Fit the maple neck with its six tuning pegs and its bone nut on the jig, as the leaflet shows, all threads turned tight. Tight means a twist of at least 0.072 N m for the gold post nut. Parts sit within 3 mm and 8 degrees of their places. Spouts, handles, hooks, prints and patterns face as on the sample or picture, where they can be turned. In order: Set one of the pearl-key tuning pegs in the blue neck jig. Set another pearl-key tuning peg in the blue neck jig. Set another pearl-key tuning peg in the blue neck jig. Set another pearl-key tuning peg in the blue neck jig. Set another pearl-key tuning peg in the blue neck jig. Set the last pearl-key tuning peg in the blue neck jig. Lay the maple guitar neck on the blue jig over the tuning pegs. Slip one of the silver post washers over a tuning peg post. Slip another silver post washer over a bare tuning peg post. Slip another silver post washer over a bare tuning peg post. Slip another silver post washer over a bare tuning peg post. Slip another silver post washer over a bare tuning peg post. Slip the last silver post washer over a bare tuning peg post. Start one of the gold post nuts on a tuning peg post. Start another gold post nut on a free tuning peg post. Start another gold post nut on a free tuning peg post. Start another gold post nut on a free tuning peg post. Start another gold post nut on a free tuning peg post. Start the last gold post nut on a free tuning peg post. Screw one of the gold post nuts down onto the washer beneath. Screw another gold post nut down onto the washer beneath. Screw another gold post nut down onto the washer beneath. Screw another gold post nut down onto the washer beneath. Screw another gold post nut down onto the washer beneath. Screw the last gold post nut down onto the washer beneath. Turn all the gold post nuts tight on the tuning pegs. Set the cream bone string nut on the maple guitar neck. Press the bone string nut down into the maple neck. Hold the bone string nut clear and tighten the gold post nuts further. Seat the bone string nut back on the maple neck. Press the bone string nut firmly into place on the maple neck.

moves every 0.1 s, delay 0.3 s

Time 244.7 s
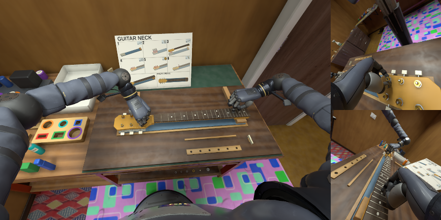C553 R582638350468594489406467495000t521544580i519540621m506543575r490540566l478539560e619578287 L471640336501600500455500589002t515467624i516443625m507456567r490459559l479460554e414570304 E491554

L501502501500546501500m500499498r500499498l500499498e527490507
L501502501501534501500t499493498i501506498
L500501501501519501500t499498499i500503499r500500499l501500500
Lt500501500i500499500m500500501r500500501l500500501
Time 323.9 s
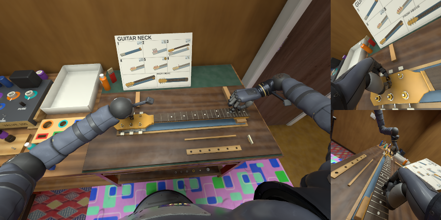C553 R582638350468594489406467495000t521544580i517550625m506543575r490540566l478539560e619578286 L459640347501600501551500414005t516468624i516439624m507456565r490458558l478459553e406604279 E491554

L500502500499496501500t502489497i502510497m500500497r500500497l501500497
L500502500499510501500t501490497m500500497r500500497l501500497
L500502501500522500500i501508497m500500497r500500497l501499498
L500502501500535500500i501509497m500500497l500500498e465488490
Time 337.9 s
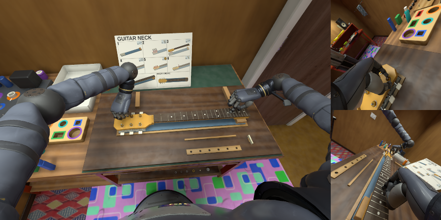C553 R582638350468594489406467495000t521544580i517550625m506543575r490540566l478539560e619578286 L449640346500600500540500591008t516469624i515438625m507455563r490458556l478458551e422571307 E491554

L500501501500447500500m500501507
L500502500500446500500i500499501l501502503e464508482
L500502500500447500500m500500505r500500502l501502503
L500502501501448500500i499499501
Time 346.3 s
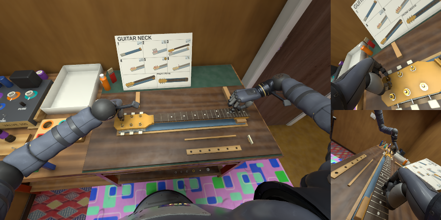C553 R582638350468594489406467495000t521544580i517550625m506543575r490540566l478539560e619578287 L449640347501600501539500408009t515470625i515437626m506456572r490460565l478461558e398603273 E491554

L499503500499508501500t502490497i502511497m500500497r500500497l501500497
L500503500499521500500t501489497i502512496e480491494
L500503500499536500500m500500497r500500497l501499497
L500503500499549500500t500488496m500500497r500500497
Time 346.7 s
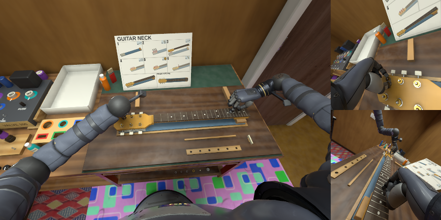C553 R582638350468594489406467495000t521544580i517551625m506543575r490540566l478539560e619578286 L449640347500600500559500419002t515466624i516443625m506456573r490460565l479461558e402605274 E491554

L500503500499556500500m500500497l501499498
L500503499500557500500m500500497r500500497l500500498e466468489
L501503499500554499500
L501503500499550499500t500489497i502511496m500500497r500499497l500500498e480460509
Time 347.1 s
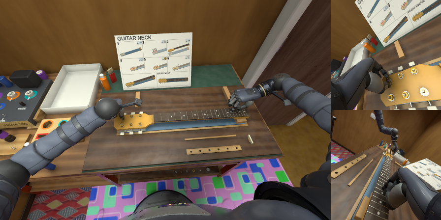C553 R582638350468594489406467495000t521544580i517550625m506543575r490540566l478539560e619578287 L449640347499600500498500400001t516466624i516443625m507456569r490460561l479460555e388597269 E491554

L501503500499546499500e486454519
Ri499506501 L499503500500541500500m500500497r500499498l500499498e495466519
L499503500500538500500
L500503500499540499500m500499497r500499498l500499499
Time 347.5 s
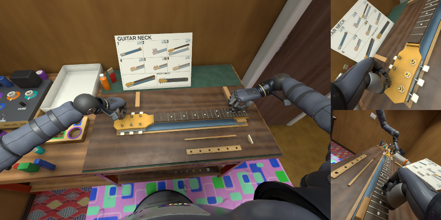C553 R582638350468594489406467495000t521544580i517550625m506543575r490540566l478539560e619578287 L449640347499600500437499422001t515466624i516443625m507456566r490460559l479460553e379580272 E491554

L500503500499543499500
L500503500500545500500
L500503500500546500500r500498499l500499500
Ri499505501 L500503500499548500500e533498533
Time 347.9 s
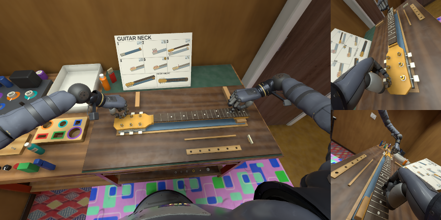C553 R582638350468594489406467495000t521544580i517551625m506543575r490540566l478539560e619578287 L449640347500600500403500477002t516465624i516443625m507455563r490458556l478459551e383578279 E491554

L500503500499551500500
L500503500499554501500
L500503500500557501500
L500503500500558501500e546489529
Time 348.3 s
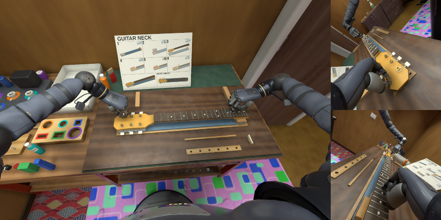C553 R582638350468594489406467495000t521544580i517551625m506543575r490540566l478539560e619578287 L449640347500600501407500536002t516465624i516443625m507455563r490457556l478458551e396578292 E491554

L499503500499559501500
L499503500499559501500
L499503500499557501500t498489496
L499502500499547501500e514492507
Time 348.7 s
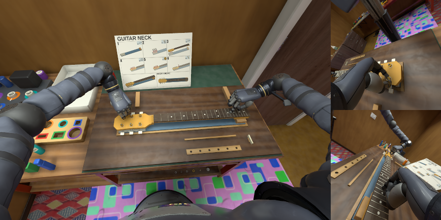C553 R582638350468594489406467495000t521544580i517551625m506543575r490540566l478539560e619578287 L449640347500600501463499593002t516465624i516443625m507455563r490457556l478458551e415574303 E491554

Ri499504501 L500502501499533501500t498492498i501508498
L500502501500517500500t500498499i500502499
Ri499504500 Lt501501500i500499500
Ri499503500 Lt501502500i500498500
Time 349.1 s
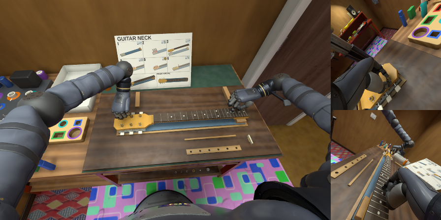C553 R582638350468594489406467495000t521544580i517551625m506543575r490540566l478539560e619578287 L449640346500600500535500594002t515465624i516443625m507455562r490457556l478458551e421571307 E491554

Lt500503500i500497500
Lt500503500
Ri499503500 L500502500i500497500
L500502500500497500500i499497500
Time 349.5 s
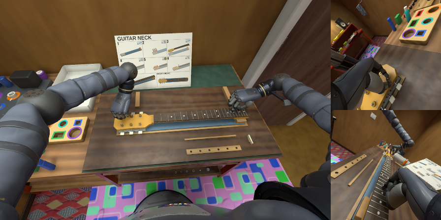C553 R582638350468594489406467495000t521544580i517550625m506543575r490540566l478539560e619578287 L449640346500600500544500590004t517467624i516441625m507455562r490457556l478458551e421571307 E491554

L500502500500488500500
L500501500500476500500
L501501500500461500500e492504497
L501502501500450500500
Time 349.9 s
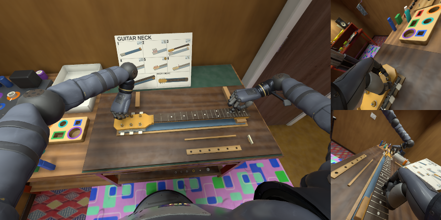C553 R582638350468594489406467495000t521544580i517550625m506543575r490540566l478539560e619578286 L449640346500600500537500593008t516470624i516439624m507455562r490457556l478458551e421571306 E491554

L500502501500446500500
L499502501500446499500
L500502501500447499500e459508476
L500502501500448500500
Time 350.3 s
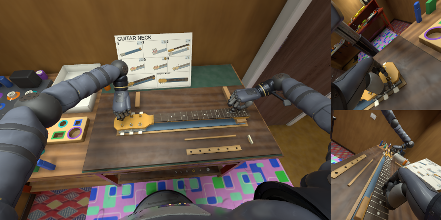C553 R582638350467594489406467495000t521544580i517550625m506543575r490540566l478539560e619578286 L449640346499600500480500598009t516470624i515438625m507455562r490457556l478458551e415574303 E491554

L500502500500449500500t501499500
Ri499504501 L500502500500451500500t501499500e460505467
L500502500501454499500t501499500i500500501
L500502500501456499500
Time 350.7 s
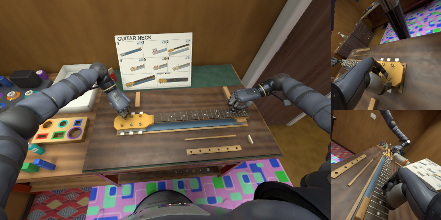C553 R582638350467594489406467495000t521544580i517550625m506543575r490540566l478539560e619578286 L449640347499600500412499548009t516470624i515438625m507455562r490457556l478458551e398578293 E491554

Ri499505501 L500502500500458500500
L500503500500460500500e478493478
L500503500501461500500
L499503500500462500500e487499483
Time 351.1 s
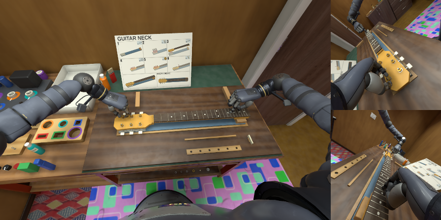C553 R582638350468594489406467495000t521544580i517550625m506543575r490540566l478539560e619578287 L449640347500600500400500491008t516469624i516438625m507455562r490457556l478458551e384578281 E491554

L500503500500462500500e495514483
L500503500500461501500i499499499e502529481
L500503501500458501500e509537483
L499503501500455501500
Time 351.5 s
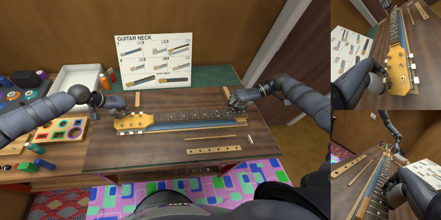C553 R582638350468594489406467495000t521544580i517550625m506543575r490540566l478539560e619578287 L449640347500600500426500433007t516469624i516439625m507455562r490457556l478458551e379579273 E491554

L499502501500451501500t500501500
L500502501500448501500
L501502501500446501500
L501502500500445501500t499500500i500497501m500501504r500502503l500501503
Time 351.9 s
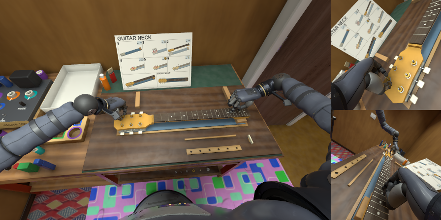C553 R582638350468594489406467495000t521544580i517550625m506543575r490540566l478539560e619578287 L449640347500600499472500404008t516469624i515438624m507455562r490457556l478458551e384592269 E491554

L500502500500452501500t499496500i500501501m499502512r500503511l501503508
L501502499500463501500i500502501l501503508
Ri499505501 L500502499499477502500t500496500i500505500
Ri499504500 L500503499t500499500i500502499m500499502r500500501
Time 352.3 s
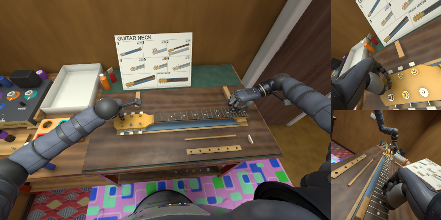C553 R582638350468594489406467495000t521544580i517550625m506543575r490540566l478539560e619578286 L449640347501600500548500412009t515470624i515436625m507456565r490458558l478459553e399603274 E491554

Ri499505501 L500503500499505501500t501494499i501507498m500499499r500500499l500500499
L500503500499517500500t501490497i502510497m500500497r500500497l501500497e484492495
L499503500499530500500t501488496i502511496m500500497r500500497
L499503501499542500500m500500497r500500497l501499497
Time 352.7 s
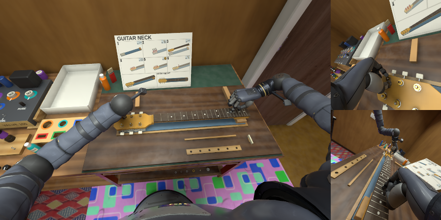C553 R582638350468594489406467495000t521544580i517550625m506543575r490540566l478539560e619578286 L449640347500600501567500426003t515466624i516440625m506456574r490460566l479461559e404605276 E491554

L500503501500548500500m500500497r500500497e461477483
L500503501500550500500m500500497r500500497l500500498
Ri499504501 L500502500500544500500t498489497m500500497r500500497l500500498
L500502500500533499500t497490497i502510497
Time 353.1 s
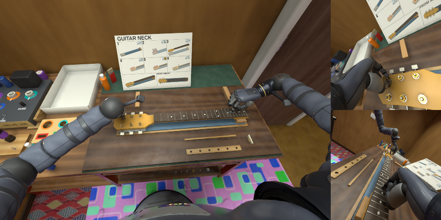C553 R582638350468594489406467495000t521544580i517551625m506543575r490540566l478539560e619578287 L449640347500600500528500404001t517465624i516442624m506456570r490460562l479461556e391598271 E491554

L500502501500520499500t498495499i501505499r500500499
Ri499503500 Lt500501500i500501500m500500502r500500502l500500501
Lt500502500i499498500m500500502
Lt499502500i499497500r500500501
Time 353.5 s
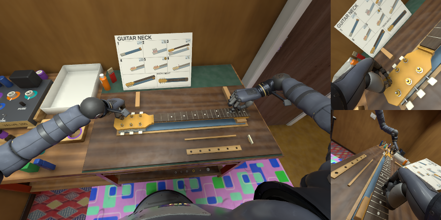C553 R582638350468594489406467495000t521544580i517551625m506543575r490540566l478539560e619578287 L449640347500600500470500405000t518464624i516442625m506456567r491460559l479460554e382591268 E491554

hold
Lt499501500i500499500
hold
R500501500 L500500500
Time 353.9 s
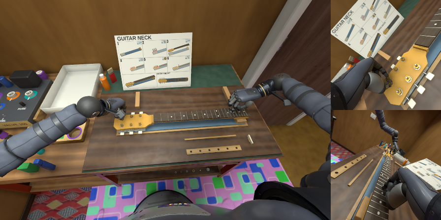C553 R582638350468594489406467495000t521544580i517550625m506543575r490540566l478539560e619578286 L449640347500600500469500405004t519467624i516440625m506456569r491460561l479460555e382591268 E491554

R500498500 L500497500t499501500
R500492500 L500491501
R500485500i500502500 L500485500
R500484500i500499500 L500485499t498502500i499499500m500500502r500500502l500500502
R500487500 L501489499i499498500m500501503l500500503
